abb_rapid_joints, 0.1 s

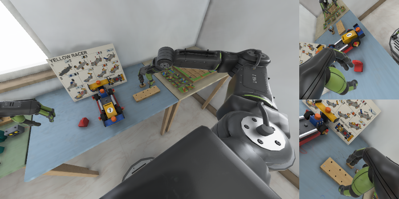R joints 88 69 -89 119 63 -61 46, 478 -258 183, 1 2 -100, 98 19 1, 60, tips 15 9 124, 24 84 126, 7 85 126, -10 40 66, -22 39 60. L joints 83 53 -80 79 118 -77 -66, 502 252 180, 0 1 -100, -2 100 1, 33, tips 16 -23 124, 24 -70 126, 6 -71 125, -10 -41 66, -21 -39 59. Torso joints 366. Base. Camera 82 -38 589, 53 -33 -78, -53 -85 0
T_ROB_R: MoveAbsJ [88.1,68.9,-89.4,118.7,63.2,-60.6,46.4], vmax, fine, tool0;
T_ROB_R: g_MoveTo 60.3;
T_ROB_R: Set_thumb [14.7,9.2,124.4];
T_ROB_R: Set_index [23.9,84.4,125.7];
T_ROB_R: Set_middle [6.5,84.7,125.7];
T_ROB_R: Set_ring [-10.1,40.2,66.3];
T_ROB_R: Set_little [-21.7,38.7,60.0];
T_ROB_L: MoveAbsJ [82.8,53.4,-80.3,79.4,118.2,-77.0,-66.3], vmax, fine, tool0;
T_ROB_L: g_MoveTo 32.6;
T_ROB_L: Set_thumb [15.5,-22.9,124.4];
T_ROB_L: Set_index [24.0,-70.3,125.6];
T_ROB_L: Set_middle [5.9,-70.7,125.5];
T_ROB_L: Set_ring [-9.8,-40.6,65.8];
T_ROB_L: Set_little [-21.4,-39.3,59.4];
Set_torso [366.1];
Set_base [0.0,0.0,0.0];

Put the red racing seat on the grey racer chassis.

T_ROB_R: MoveAbsJ [88.0,68.8,-89.4,118.4,63.3,-60.5,46.2], vmax, fine, tool0;
T_ROB_R: Set_thumb [14.7,9.3,124.4];
T_ROB_R: Set_index [23.9,85.1,125.7];
T_ROB_R: Set_middle [6.5,84.8,125.7];
T_ROB_R: Set_ring [-10.1,40.2,66.2];
T_ROB_R: Set_little [-21.4,38.7,60.1];
T_ROB_L: MoveAbsJ [82.8,53.3,-80.3,79.3,118.1,-77.0,-66.3], vmax, fine, tool0;
T_ROB_L: g_MoveTo 32.4;
T_ROB_L: Set_thumb [15.6,-23.1,124.4];
T_ROB_L: Set_little [-20.8,-39.4,58.8];
Set_base [-7.7,5.6,-1.3];
